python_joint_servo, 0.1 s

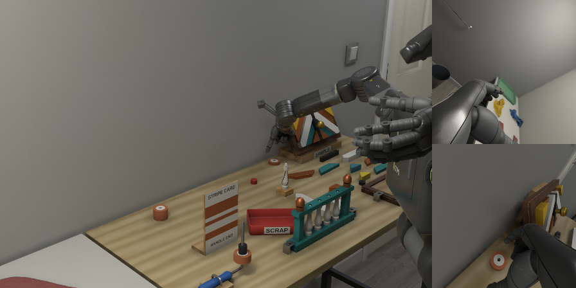R joints 25 92 -53 76 -128 60 -50, 303 -782 87, 32 -16 -93, -46 -89 -1, 55, tips 15 -1 124, 15 94 126, 6 43 74, -10 40 66, -21 39 60. L joints 74 123 -21 125 94 -57 129, 291 430 627, 90 -43 -9, -40 -90 18, 96, tips 15 12 123, 21 -106 124, 4 -106 125, -13 -107 122, -28 -104 102. Torso joints 365. Base. Camera 549 1321 942, -1 -93 -37, -100 1 0
right.servo_j([0.436, 1.604, -0.918, 1.327, -2.234, 1.053, -0.866])
right.gripper.move(0.055)
right.move_thumb(0.015, -0.001, 0.124)
right.move_index(0.015, 0.094, 0.126)
right.move_middle(0.006, 0.043, 0.074)
right.move_ring(-0.010, 0.040, 0.066)
right.move_little(-0.021, 0.039, 0.060)
left.servo_j([1.293, 2.144, -0.360, 2.184, 1.645, -0.997, 2.259])
left.gripper.move(0.096)
left.move_thumb(0.015, 0.012, 0.123)
left.move_index(0.021, -0.106, 0.124)
left.move_middle(0.004, -0.106, 0.125)
left.move_ring(-0.013, -0.107, 0.122)
left.move_little(-0.028, -0.104, 0.102)
torso.move(0.365)
base.move(0.000, 0.000, 0.000)

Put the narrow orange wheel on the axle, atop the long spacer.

right.servo_j([0.418, 1.572, -0.934, 1.265, -2.242, 1.019, -0.861])
right.move_middle(0.006, 0.044, 0.074)
right.move_little(-0.022, 0.040, 0.059)
left.servo_j([1.292, 2.144, -0.360, 2.184, 1.644, -0.997, 2.259])
